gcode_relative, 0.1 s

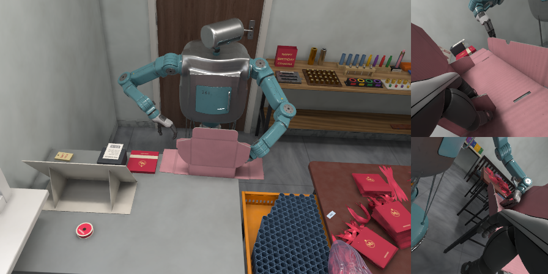R 314 -244 816, 2 7 -100, 31 95 7, 65, tips 15 7 124, 21 87 125, 4 87 125. L 524 106 797, -20 -7 -98, -3 100 -6, 0, tips 20 -31 124, 20 -44 123, 4 -44 123. Base. Camera 1774 -56 2041, -77 1 -64, -2 100 5

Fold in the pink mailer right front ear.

T1 G91 G1 X9.9 Y13.7 Z-0.7 A0.0 B0.0 C0.0 S64.8
